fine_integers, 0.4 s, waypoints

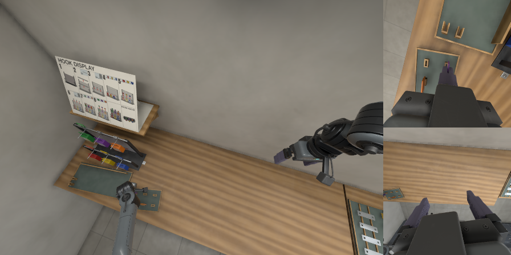R 391 -348 546, 0 0 -100, 0 -100 0, 94. L 268 376 66, 0 17 -99, 100 -2 0, 2. Head 4 62. Camera 224 4 1066, 47 3 -88, 7 -100 0
39091,-34844,54600,31413,-10,-2,9400,26760,37632,6565,-21557,-21052,-1815,169,678,10805

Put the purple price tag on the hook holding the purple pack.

39098,-34834,54596,31413,-32,1,9400,33712,43697,17707,-23050,-19654,-1748,37,670,10805
